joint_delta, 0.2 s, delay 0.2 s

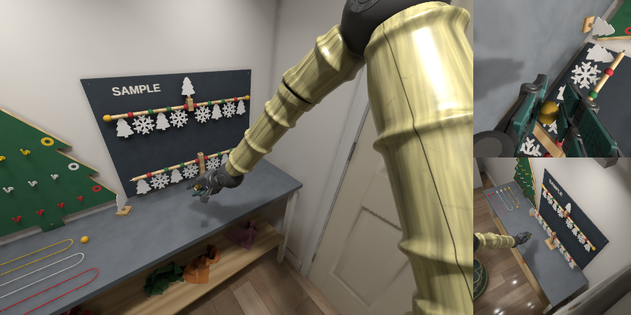R joints 139 5 26 118 -31 20 75, 741 96 168, 52 60 -61, 29 55 78, 23. Torso joints 560. Base. Head -6 30. Camera 140 -10 653, 86 -9 -50, -10 -99 0

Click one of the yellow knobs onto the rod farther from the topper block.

R497507497492478489487488 B500500500 E500500
